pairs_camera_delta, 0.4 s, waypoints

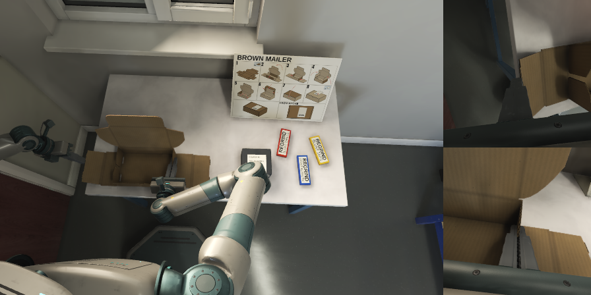R -203 58 1188, 2 -64 77, 100 3 0, 2. L -587 54 1170, 29 32 90, 96 -7 -28, 0. Base. Camera 1969, 0 -33 -94

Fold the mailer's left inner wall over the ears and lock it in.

R: position x=-4 y=+0 z=+0 rotation rx=-0.1 ry=+0.1 rz=+0.1 grip=-2 | L: position x=+45 y=+5 z=+6 rotation rx=+3.8 ry=+12.6 rz=-5.6 | base forward=+0 left=+0 turn_left=+0.0
